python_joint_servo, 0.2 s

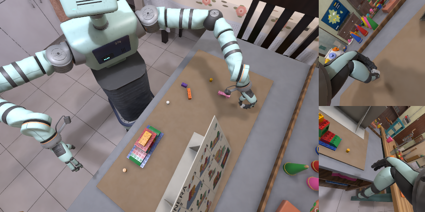R joints 81 104 -63 121 94 -65 66, 520 -352 150, 0 0 -100, 100 0 0, 76, tips 12 -5 104, 17 84 105, 3 84 105. L joints 88 75 -80 75 85 -61 72, 680 431 65, 0 0 -100, -92 -40 0, 9, tips 13 -27 104, 18 -49 105, 4 -49 105. Torso joints 145. Base. Camera 802 -76 819, -41 17 -90, 50 86 -6
right.servo_j([1.408, 1.808, -1.104, 2.113, 1.644, -1.136, 1.145])
right.gripper.move(0.076)
right.move_thumb(0.012, -0.005, 0.104)
right.move_index(0.017, 0.084, 0.105)
right.move_middle(0.003, 0.084, 0.105)
left.servo_j([1.529, 1.311, -1.397, 1.306, 1.476, -1.073, 1.252])
left.gripper.move(0.009)
left.move_thumb(0.013, -0.027, 0.104)
left.move_index(0.018, -0.049, 0.105)
left.move_middle(0.004, -0.049, 0.105)
torso.move(0.145)
base.move(0.000, 0.000, 0.000)

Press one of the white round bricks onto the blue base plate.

right.servo_j([1.408, 1.808, -1.105, 2.113, 1.644, -1.135, 1.145])
right.gripper.move(0.077)
left.servo_j([1.581, 1.306, -1.425, 1.423, 1.449, -1.158, 1.410])
left.gripper.move(0.000)
left.move_thumb(0.014, -0.035, 0.102)
left.move_index(0.017, -0.044, 0.103)
left.move_middle(0.003, -0.046, 0.104)
